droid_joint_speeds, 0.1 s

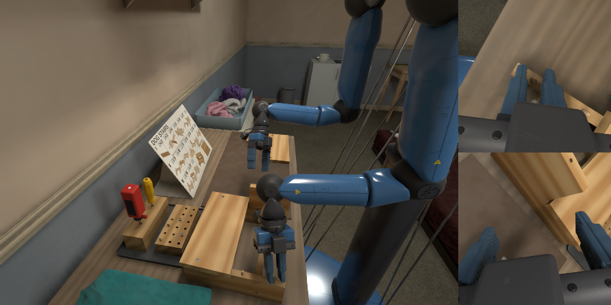R joints -7 -11 106 40 -93 -143, 353 -37 176, -5 64 -77, 48 69 55, 94. L joints 3 -19 105 -29 -93 107, 274 336 106, -15 48 -87, 94 34 2, 20. Torso joints 834. Base. Camera 324 693 681, 16 -84 -52, -98 -19 0

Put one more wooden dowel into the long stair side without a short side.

[0.00, 0.00, 0.00, 0.00, 0.00, 0.00, 0.00, 0.00, -0.01, 0.04, 0.00, -0.03, -0.01, 0.79, 0.000, 0.000, 0.000, 0.00]
